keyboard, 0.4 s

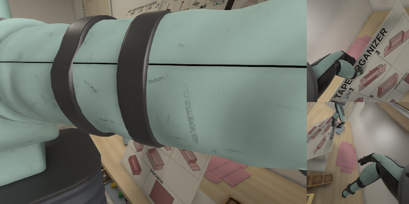R 283 221 383, 0 100 0, 3 0 100, 81, tips 13 -10 103, 18 89 104, 3 90 105. L 53 307 588, -22 97 -10, -89 -24 -39, 0, tips 13 -38 103, 17 -48 105, 3 -47 105. Base. Camera 1314, -1 32 95, 100 2 0

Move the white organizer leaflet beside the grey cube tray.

L> a29 r17 s19 thumb 1 -3 -2 index -1 4 -3 middle 1 2 -1
